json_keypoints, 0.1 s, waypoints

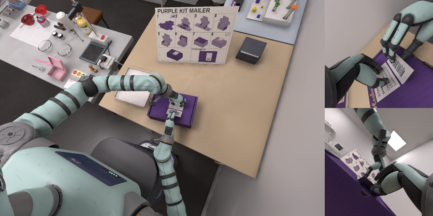R 392 -99 915, 84 10 -53, 52 7 85, 16, tips 13 24 105, 17 52 105, 3 52 105. L 454 -94 901, 0 0 -100, -22 98 0, 24, tips 15 -21 105, 18 -59 105, 3 -57 105. Base. Camera 223 -221 1623, 24 25 -94, 43 -89 -13
{"right": {"points": [290.3, -111.9, 978.5, 382.1, -100.7, 899.9, 401.0, -98.2, 930.6], "thumb": [12.9, 23.7, 105.3], "index": [17.2, 52.4, 105.1], "middle": [3.2, 52.4, 105.4]}, "left": {"points": [453.8, -94.1, 1020.8, 449.3, -72.3, 900.9, 458.8, -115.2, 900.8], "thumb": [15.4, -21.2, 104.8], "index": [17.5, -58.6, 105.4], "middle": [3.4, -56.7, 105.0]}, "base": [0.0, 0.0, 0.000]}

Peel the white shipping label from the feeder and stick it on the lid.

{"right": {"points": [261.3, -115.4, 982.8, 353.8, -104.0, 905.6, 370.8, -101.8, 933.0], "thumb": [12.9, 26.7, 104.3], "index": [17.1, 51.9, 105.2], "middle": [3.1, 52.3, 105.4]}, "left": {"points": [456.3, -93.4, 1014.1, 450.7, -69.1, 894.3, 461.3, -115.4, 893.9], "thumb": [10.8, -20.4, 105.1], "index": [17.5, -57.6, 105.4], "middle": [2.5, -62.4, 107.7]}, "base": [0.3, 0.0, 0.001]}
